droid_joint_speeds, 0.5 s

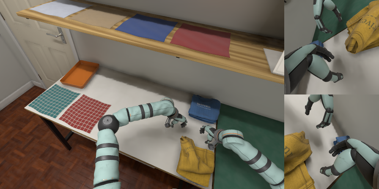R joints 88 50 -55 101 88 -86 64, 597 -57 916, 1 1 -100, 86 50 1, 45, tips 13 11 105, 18 68 105, 3 68 105. L joints 98 58 -73 87 120 -63 2, 614 94 904, 0 0 -100, -47 89 0, 46, tips 12 -10 104, 18 -68 105, 3 -68 105. Torso joints 143. Base. Camera 119 157 1641, 64 22 -74, 37 -93 5

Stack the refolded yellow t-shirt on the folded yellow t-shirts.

[-0.14, 0.02, 0.16, -0.06, 0.33, 0.21, -0.93, 0.44, 0.000, 0.000, 0.000, 0.000, 0.000, 0.000, 0.000, 0.000, 0.000, 0.00, 0.00, 0.00, 0.00, 0.00, 0.00, 0.00, 0.43, 0.000, 0.000, 0.000, 0.000, 0.000, 0.000, 0.000, 0.000, 0.000, 0.000, 0.000, 0.000, 0.000]
